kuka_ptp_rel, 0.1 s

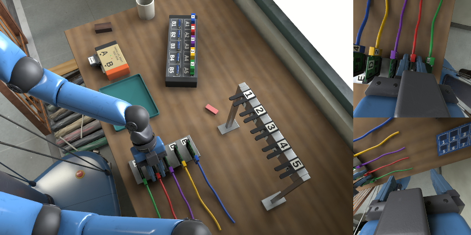R joints 23 15 98 0 -113 -23, 485 -386 181, 0 0 -100, 0 -100 0, 94. L joints -34 15 67 24 -63 -55, 462 -141 41, 8 -49 -87, -99 -15 0, 22. Torso joints 791. Base. Camera 454 -420 966, 12 44 -89, 96 -29 -1

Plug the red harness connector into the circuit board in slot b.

L: PTP_REL {A1 0.02, A2 -0.25, A3 1.53, A4 -0.24, A5 -1.17, A6 0.55}
